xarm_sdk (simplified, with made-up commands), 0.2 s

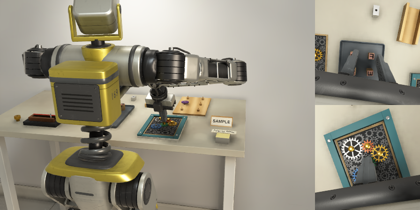R 350 -119 840, 37 -4 -93, -10 -99 0, 0. L 501 143 905, 41 -5 -91, -12 -99 0, 40. Base. Camera -913 -451 1387, 90 26 -35, 26 -96 -3
right.set_servo_cartesian([350.3, -118.6, 840.1, -179.8, -21.9, -6.1])
right.set_gripper_position(0)
left.set_servo_cartesian([500.5, 143.3, 905.1, 179.8, -24.3, -7.0])
left.set_gripper_position(309)
base.move(0.0, 0.0, 0.0)

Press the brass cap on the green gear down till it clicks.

right.set_servo_cartesian([351.3, -119.1, 823.4, -179.9, -20.9, -6.1])
left.set_servo_cartesian([502.0, 143.1, 904.6, 179.8, -24.1, -7.0])
base.move(0.1, 0.1, 0.0)
